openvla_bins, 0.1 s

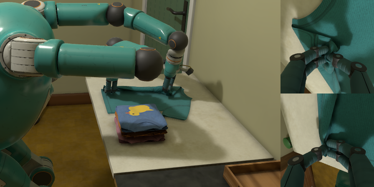R -125 -25 1516, -17 58 80, 17 81 -56, 0, tips 0 -7 143, 12 7 144, -12 6 143. L 105 -18 1532, -14 73 67, -30 61 -73, 0, tips 0 6 142, 12 -5 144, -12 -6 144. Base. Camera 1418, 6 -91 -41

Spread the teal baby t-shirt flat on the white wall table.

128 130 127 121 128 126 0 128 120 132 128 134 131 128 134 131 127 129 126 123 128 127 0 128 136 132 128 121 131 128 121 131 128 128 128
